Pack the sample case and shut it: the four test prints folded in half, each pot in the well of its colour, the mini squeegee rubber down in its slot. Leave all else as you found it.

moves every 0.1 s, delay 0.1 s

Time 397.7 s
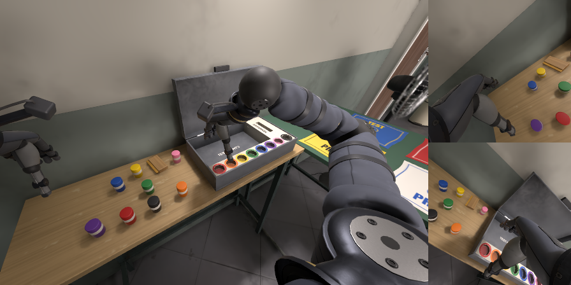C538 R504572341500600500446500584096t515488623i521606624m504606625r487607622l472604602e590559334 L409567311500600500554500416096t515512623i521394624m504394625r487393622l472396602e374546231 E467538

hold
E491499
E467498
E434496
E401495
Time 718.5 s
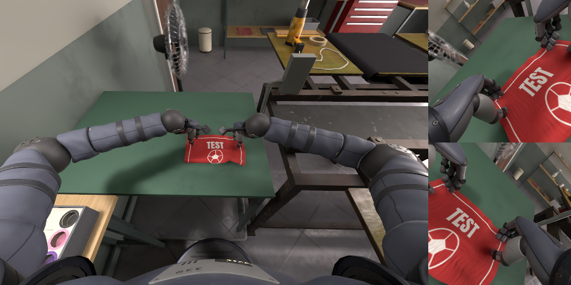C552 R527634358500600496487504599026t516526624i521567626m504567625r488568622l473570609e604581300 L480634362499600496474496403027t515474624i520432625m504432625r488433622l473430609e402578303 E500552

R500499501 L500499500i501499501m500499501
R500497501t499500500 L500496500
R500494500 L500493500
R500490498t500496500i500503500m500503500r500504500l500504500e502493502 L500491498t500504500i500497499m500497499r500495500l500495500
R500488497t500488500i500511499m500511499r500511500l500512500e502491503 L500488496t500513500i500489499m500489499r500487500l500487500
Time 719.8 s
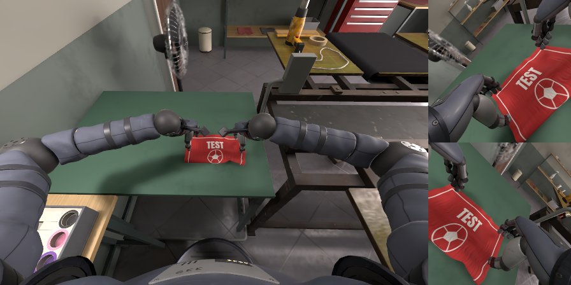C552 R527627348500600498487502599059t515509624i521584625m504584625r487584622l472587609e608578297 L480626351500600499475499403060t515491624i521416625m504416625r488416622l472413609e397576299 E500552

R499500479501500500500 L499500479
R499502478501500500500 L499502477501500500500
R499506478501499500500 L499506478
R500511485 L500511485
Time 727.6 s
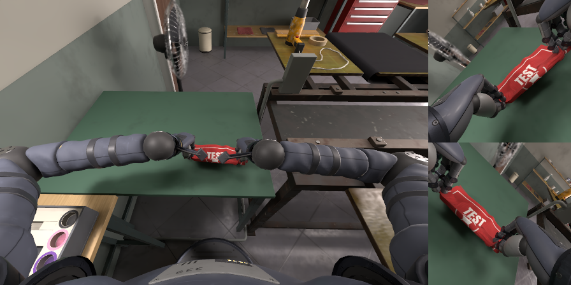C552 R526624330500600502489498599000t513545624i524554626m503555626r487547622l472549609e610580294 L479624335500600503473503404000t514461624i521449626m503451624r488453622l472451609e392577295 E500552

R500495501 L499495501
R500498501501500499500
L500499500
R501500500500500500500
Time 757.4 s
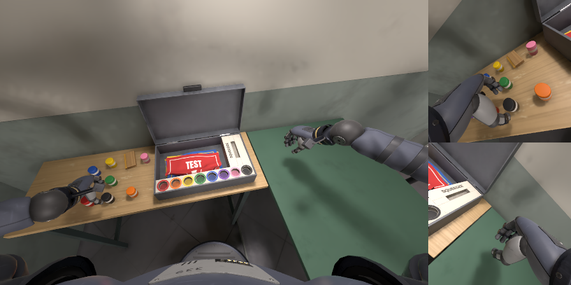C552 R581631348500600500464500593020t515529624i521565625m504564625r487565621l472566609e636565261 L393649307500600500539500408054t515487625i523418625m506419626r490460566l478461560e363549235 E500552

L500503499
L500507499
L500510500
L501512500
L501514500
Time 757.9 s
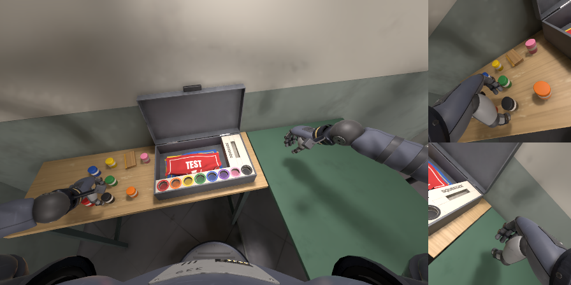C552 R581631348500600500464500593020t515529624i521565625m504564625r487565621l472566609e636565261 L393652306500600500539500408054t515487625i523418625m506419626r490460566l478461560e363551237 E500552

L500514500
L500511499
L500508499
hold
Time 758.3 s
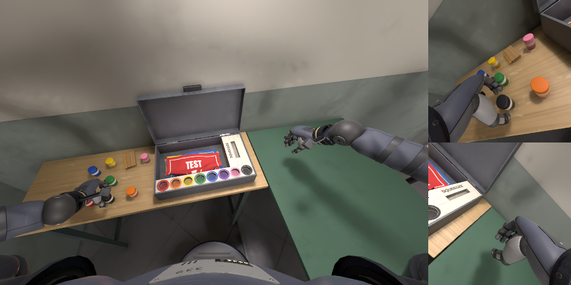C552 R581631348500600500464500593020t515529624i521565625m504564625r487565621l472566609e636565261 L393657306500600500539500408054t515487625i523418625m506419626r490460566l478461560e363554240 E500552

hold
hold
Lt500495500i500505500m500505500
hold
Lm500505500
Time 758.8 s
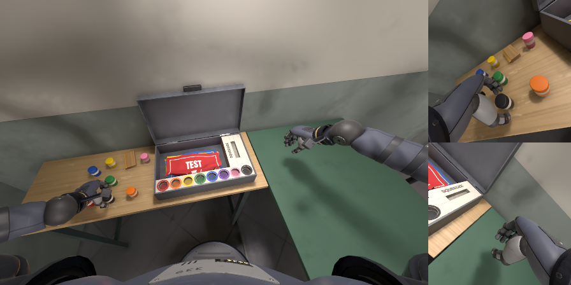C552 R581631348500600500464500593020t515529624i521565625m504564625r487565621l472566609e636565261 L393658306500600500539500408052t515487625i523419626m506420626r490460566l478461560e363554240 E500552

Lt500496500i500505500m500505500
Lt500496500i500505500m500505500
Lt500496500i500505500m500505500
Lt500495500i500505500m500505500
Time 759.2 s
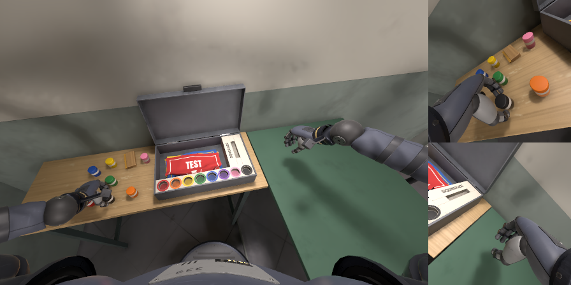C552 R581631348500600500464500593020t515529624i521565625m504564625r487565621l472566609e636565261 L393658306500600500539500408040t515481625i523426626m506427626r490460566l478461560e363554240 E500552

Lt500495500i500505500m500505500
Lt500495500i500505500m500505500
Lt500495500i500505500m500506500
Lt500500499i500501500m500506500
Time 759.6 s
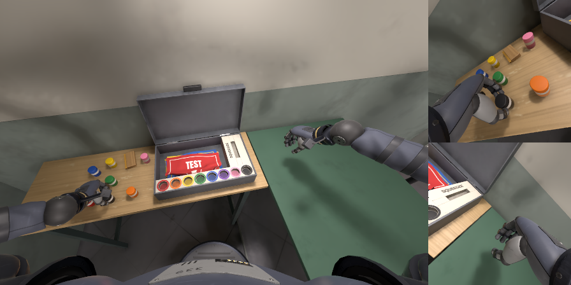C552 R581631348500600500464500593020t515529624i521565625m504564625r487565621l472566609e636565261 L393658306500600500539500408029t515477625i523431626m506433626r490460566l478461560e363554240 E500552

Lt500495499i500502499m500502499
Lt500489498i500504499m500502498r500500498l501500498
Lt500488498r500500497
Ll501499497
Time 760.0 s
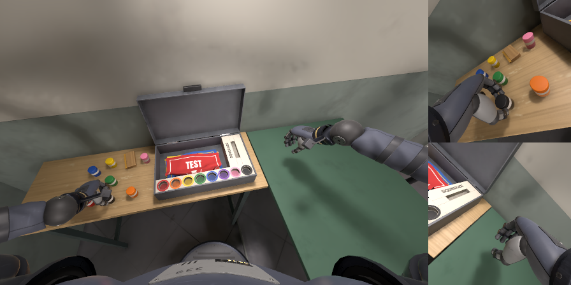C552 R581631348500600500464500593020t515529624i521565625m504564625r487565621l472566609e636565261 L393658306500600500539500408028t515476625i524432626m506434625r490460565l479461559e363554240 E500552

Lt501491498i499505499m500504499r500500497
Lm500505498r500500497l501500498
Lt502491498i499506498r500500497l500500498
Lr500500497l500500498
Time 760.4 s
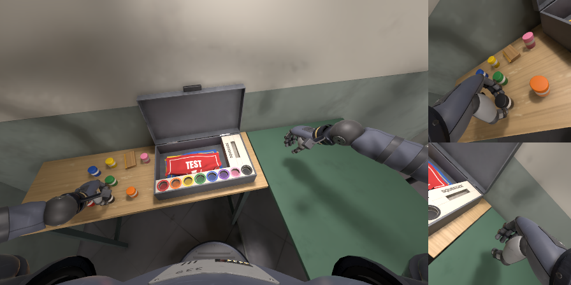C552 R581631348500600500464500593020t515529624i521565625m504564625r487565621l472566609e636565261 L393658306500600500539500408028t515475625i524432626m507433625r490460562l479460556e363554240 E500552

L500498500l500500498
L501493500t501490498i499505499r500499497l500499498
L501487500t501489498l500499498
L501481500l500499498
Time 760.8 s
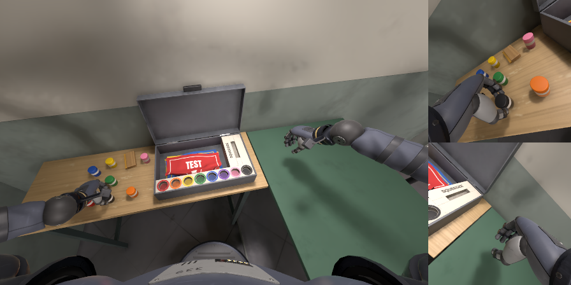C552 R581631348500600500464500593020t515529624i521565625m504564625r487565621l472566609e636565261 L394656306500600500539500408027t515476625i524432625m507434625r490459558l479460553e363553239 E500552

L504476501i499506499r499499498
L508472502l500499499
L516474502r500499499l500499499
L523478504500502500500t501488497m499505499r500498499
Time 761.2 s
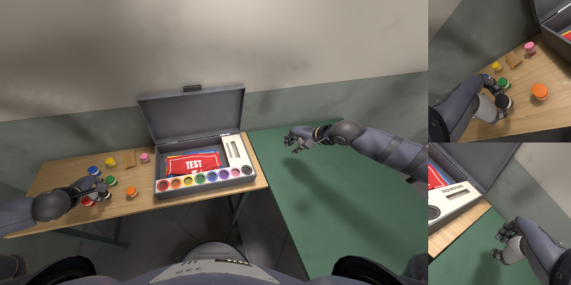C552 R581631348500600500464500593020t515529624i521565625m504564625r487565621l472566609e636565261 L395647307500600500539500408027t515475625i524432625m507434625r490459556l478459552e363549235 E500552

L530481506500504500500
L535484507500505500500
L538485507500505500500i499507498
L540486508500504500500
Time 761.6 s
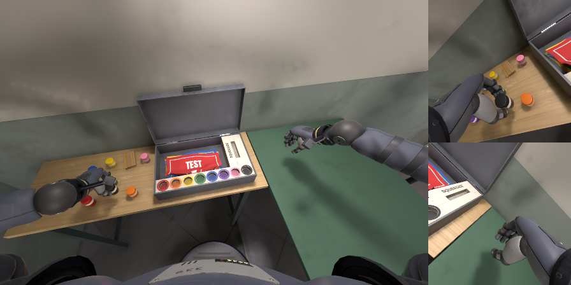C552 R581631348500600500464500593020t515529624i521565625m504564625r487565621l472566609e636565261 L410637309500600500533500406027t516475624i523432626m506434625r490457556l478458551e363552240 E500552

L543488508500504500500
L546491509500504500500
L548493509499504500500e511527546
L549495509500506500500
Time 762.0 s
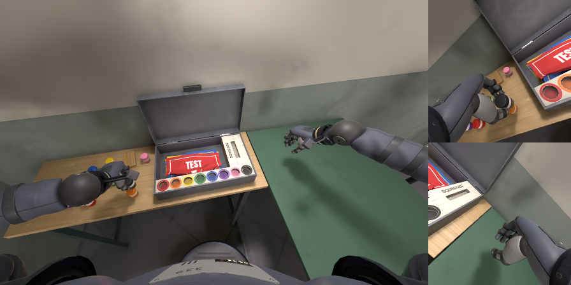C552 R581631348500600500464500593020t515529624i521565625m504564625r487565621l472566609e636565262 L428633313499600500528500404027t515475624i523432625m506434625r490457556l478458551e366564257 E500552

L549497509500508500500
L550498509500507500500
L550498509500507500500
L551499509500507499500e535523544
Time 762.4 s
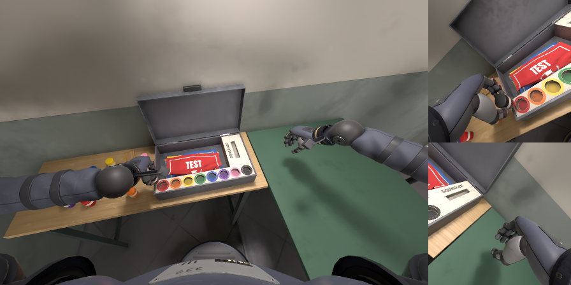C552 R581631348500600500464500593020t515529624i521565625m504564625r487565621l472566609e636565261 L450631316499600500518500402027t515475624i523432625m506434625r490457556l478458551e377576277 E500552

L551500509500506499500e539519543
L551500509500506500500e542518540
L551500509500506500500e544517535
L551500509500506500500e545513532
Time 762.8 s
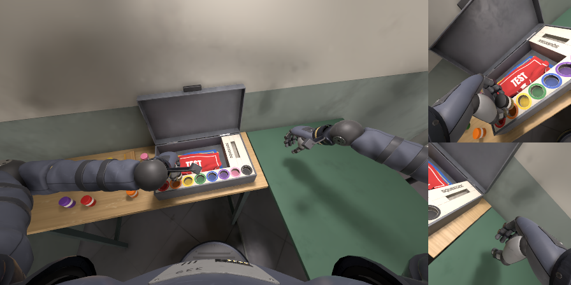C552 R581631348500600500464500593020t515529624i521565625m504564625r487565621l472566609e636565261 L472631320500600500508500400027t515475624i523432625m506434625r490457556l478458551e395584294 E500552

L551500509500506500500e546510528
L551500509500507500500e546508524
L551500509501507499500e545506520
L552501509501507499500e545505517
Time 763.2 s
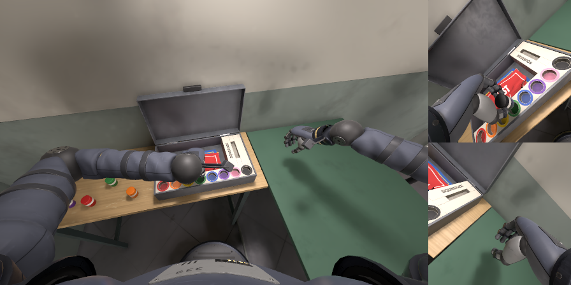C552 R581631348500600500464500593020t515529624i521565625m504564625r487565621l472566609e636565261 L494632324499600500498500400027t515475624i523432625m506435625r490457556l478458551e415588305 E500552

L552501509500507500500e546503515
L552502509500507500500e546501512
L550504509500506499500e544501508
L547508508e542503504
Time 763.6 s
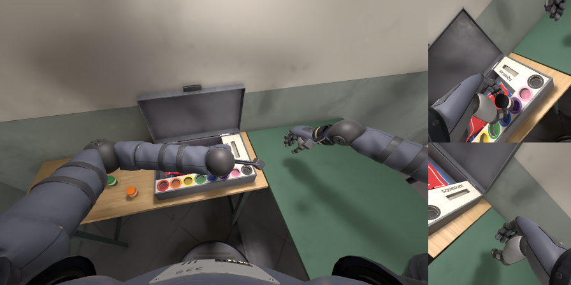C552 R581631348500600500464500593020t515529624i521565625m504564625r487565621l472566609e635565261 L517633328499600500488500401027t515475624i523432625m506435625r490457556l478458551e435588310 E500552

L540511507501502499500
L531511505501502500500
L521510504
L514507502500501499500
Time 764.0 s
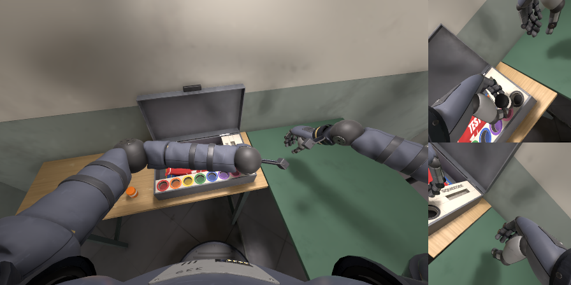C552 R581631348500600500464500593020t515529624i521565625m504564625r487565621l472566609e635565261 L532636331499600500485500401027t515475624i523432625m506435625r490457556l478458551e447590310 E500552

L508504501
L503501501
hold
hold
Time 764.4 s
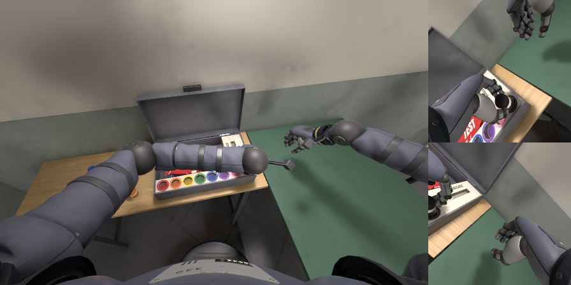C552 R581631348500600500464500593020t515529624i521565625m504564625r487565621l472566609e635565261 L536638332500600500484500401027t515475624i523432625m506435625r490457556l478458551e451591310 E500552

hold
hold
L499500500
Lt500488497
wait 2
L500501500
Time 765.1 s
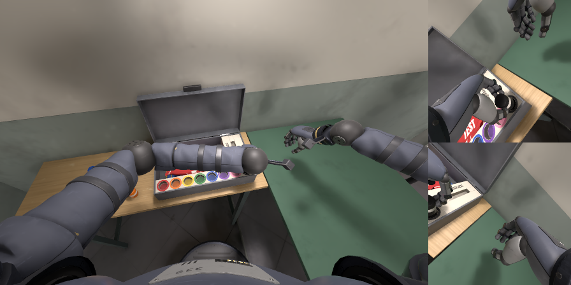C552 R581631348500600500464500593020t515529624i521565625m504564625r487565621l472566609e636565261 L536638332500600500484500401027t515475624i523432625m506434625r490457556l478458551e450591310 E500552

L500502500
L500504499
L499506499
L499508500
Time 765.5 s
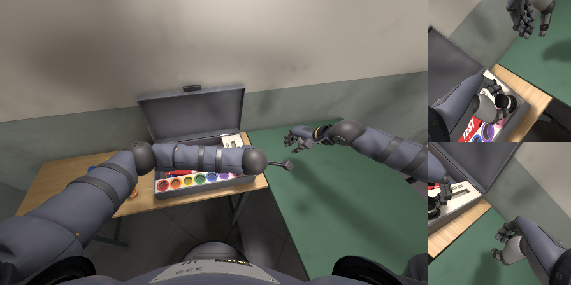C552 R581631348500600500464500593020t515529624i521565625m504564625r487565621l472566609e636565261 L536640332500600500484500401027t515475624i523432625m506434625r490457556l478458551e450591309 E500552

L499509500
L500508500
L500506500
L500504500
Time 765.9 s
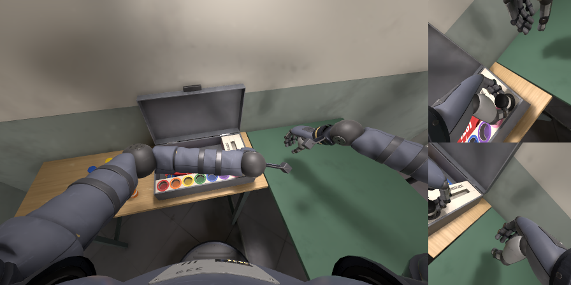C552 R581631348500600500464500593020t515529624i521565625m504564625r487565621l472566609e636565261 L536643332500600500484500401027t515475624i523432625m506434625r490457556l478458551e450593308 E500552

L500503500
L500502500
Le501497502
hold
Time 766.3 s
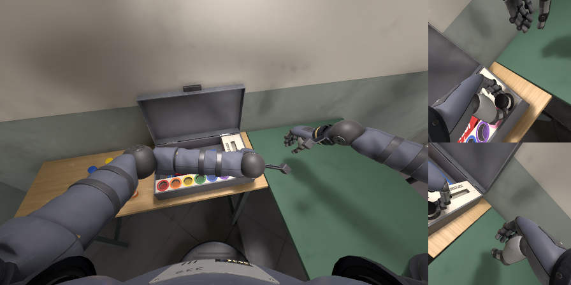C552 R581631348500600500464500593020t515529624i521565625m504564625r487565621l472566609e636565261 L536645332500600500484500401027t515475624i523432625m506434625r490457556l478458551e450593308 E500552

hold
Lt501491498i499505499m501504499
Lt500497500i500502500m500501500
Lt500501500i500499500m500499500
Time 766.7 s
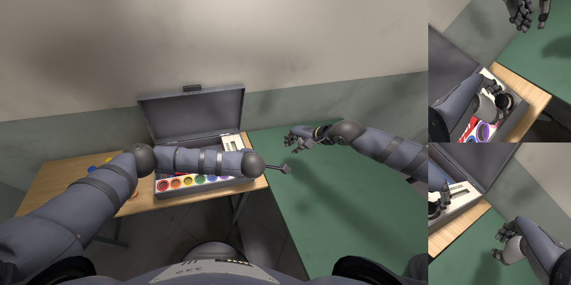C552 R581631348500600500464500593020t515529624i521565625m504564625r487565621l472566609e636565261 L536644332500600500484500401028t515476624i523432625m506434626r490457556l478458551e450592309 E500552

Lt500502500i500498500m499498500
Lt500503500i500497500m500497500
Lt500504500i500496500m500496500
Lt500508500i500491500m500489500r500502504l500502504
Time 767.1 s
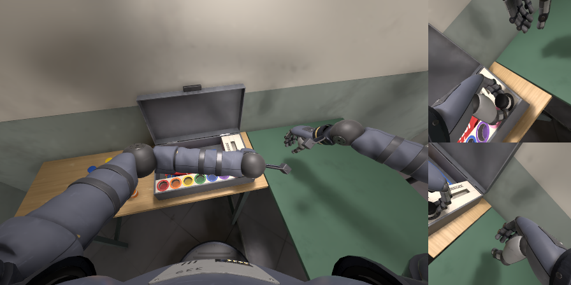C552 R581631348500600500464500593020t515529624i521565625m504564625r487565621l472566609e636565261 L536644332500600500484500401033t514478625i523429626m506432626r490457556l478458551e450592309 E500552

Ll500501503
Lr500502507l501502506
Lm501497500r500500504l501500503
Lr500500502l500500503
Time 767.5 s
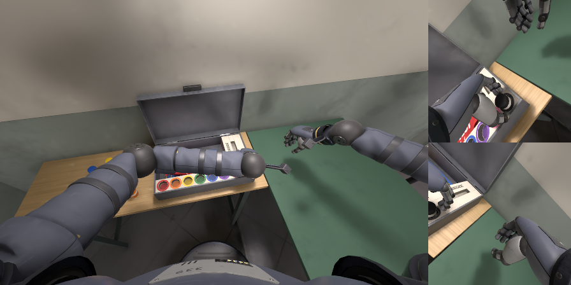C552 R581631348500600500464500593020t515529624i521565625m504564625r487565621l472566609e636565261 L536644332500600500484500401049t514485625i523421626m506421626r490459561l478460556e450592309 E500552

Lr500500502l500500502
Lr500500502
hold
Lr500500502l500500501
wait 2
L499495499t501502500i500498500m500498500r500501501l501501501
